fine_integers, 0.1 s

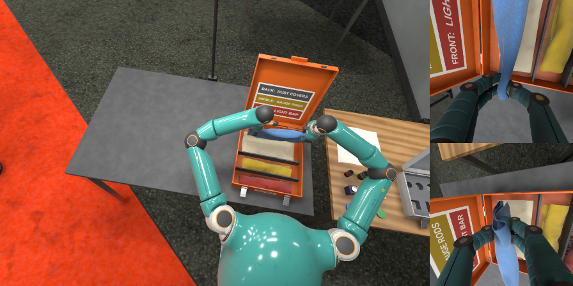R 571 -99 203, 34 -1 -94, -94 0 -34, 0, tips 0 -10 146, 12 4 147, -12 5 146. L 563 143 202, 33 0 -94, -94 -1 -33, 0, tips 0 11 146, 12 -5 148, -12 -6 147. Base. Camera -46 272 1124, 46 5 -89, 19 -98 5
57146,-9930,20262,-20401,20396,-3660,0,0,-951,14558,1152,405,14733,-1151,493,14630,56313,14345,20191,-20453,20273,-3510,0,0,1100,14625,1151,-522,14790,-1152,-584,14726,0,0,0

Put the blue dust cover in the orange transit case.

57132,-9930,20250,-20395,20396,-3670,0,0,2028,12760,1151,-2063,13269,-1151,-1702,13432,56295,14365,20170,-20449,20274,-3516,0,0,-2013,12757,1151,2078,13367,-1152,1787,13383,419,-873,-1
